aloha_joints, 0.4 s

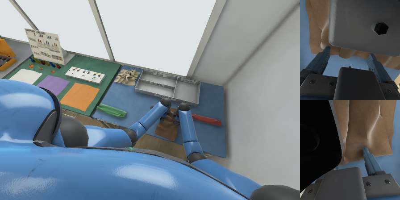R joints -17 9 77 -1 -84 -72, 481 -93 18, 5 0 -100, 100 0 5, 62. L joints -26 12 76 -1 -85 -63, 475 25 32, 5 -1 -100, -100 -1 -5, 94. Torso joints 806. Base. Camera 95 20 896, 49 15 -86, 29 -96 0
[-0.457, 0.208, 1.329, -0.012, -1.484, -1.107, 1.00, -0.305, 0.163, 1.344, -0.017, -1.464, -1.261, 0.66, 0.806, 0.000, 0.000, 0.000]

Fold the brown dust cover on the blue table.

[-0.455, 0.213, 1.331, -0.012, -1.491, -1.108, 0.90, -0.306, 0.155, 1.364, -0.018, -1.474, -1.261, 0.66, 0.806, 0.000, 0.000, 0.000]
